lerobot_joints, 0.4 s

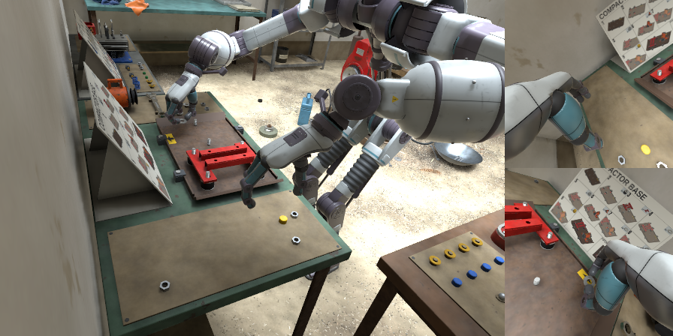R joints 66 47 -51 115 41 -70 32, 693 -144 67, 0 0 -100, 92 39 0, 11, tips 24 35 134, 26 78 135, 8 55 86. L joints 118 83 -101 119 62 -52 41, 650 419 176, 0 0 -100, -100 9 0, 97, tips 22 0 153, 33 -117 155, 9 -116 155. Torso joints 452. Base. Camera 979 856 608, -42 -70 -57, -89 44 12
{"right_j1.pos": 66.1, "right_j2.pos": 46.5, "right_j3.pos": -50.5, "right_j4.pos": 114.9, "right_j5.pos": 41.4, "right_j6.pos": -70.1, "right_j7.pos": 31.8, "right_grip.pos": 10, "right_thumb_x.pos": 23.9, "right_thumb_y.pos": 34.6, "right_thumb_z.pos": 133.7, "right_index_x.pos": 26.2, "right_index_y.pos": 78.2, "right_index_z.pos": 135.2, "right_middle_x.pos": 8.5, "right_middle_y.pos": 54.7, "right_middle_z.pos": 85.8, "left_j1.pos": 117.6, "left_j2.pos": 82.6, "left_j3.pos": -101.1, "left_j4.pos": 118.9, "left_j5.pos": 62.0, "left_j6.pos": -51.6, "left_j7.pos": 41.5, "left_grip.pos": 81, "left_thumb_x.pos": 21.8, "left_thumb_y.pos": 0.4, "left_thumb_z.pos": 153.2, "left_index_x.pos": 33.4, "left_index_y.pos": -116.7, "left_index_z.pos": 154.6, "left_middle_x.pos": 8.9, "left_middle_y.pos": -116.5, "left_middle_z.pos": 154.5, "t1.pos": 451.6, "forward.pos": 0.0, "left.pos": 0.0, "turn_left.pos": 0.0}

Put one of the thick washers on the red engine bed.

{"right_j1.pos": 68.8, "right_j2.pos": 34.4, "right_j3.pos": -53.5, "right_j4.pos": 112.5, "right_j5.pos": 32.0, "right_j6.pos": -79.2, "right_j7.pos": 40.8, "right_grip.pos": 7, "right_thumb_x.pos": 24.0, "right_thumb_y.pos": 35.7, "right_thumb_z.pos": 133.2, "right_index_x.pos": 26.1, "right_index_y.pos": 75.8, "right_index_z.pos": 134.1, "right_middle_x.pos": 8.5, "right_middle_y.pos": 54.7, "right_middle_z.pos": 85.6, "left_j1.pos": 117.6, "left_j2.pos": 82.6, "left_j3.pos": -101.1, "left_j4.pos": 118.9, "left_j5.pos": 61.9, "left_j6.pos": -51.5, "left_j7.pos": 41.5, "left_grip.pos": 81, "left_thumb_x.pos": 21.9, "left_thumb_y.pos": 0.7, "left_thumb_z.pos": 153.1, "left_index_x.pos": 33.4, "left_index_y.pos": -116.5, "left_index_z.pos": 154.6, "left_middle_x.pos": 8.7, "left_middle_y.pos": -116.2, "left_middle_z.pos": 154.5, "t1.pos": 451.4, "forward.pos": 0.0, "left.pos": 0.0, "turn_left.pos": 0.0}
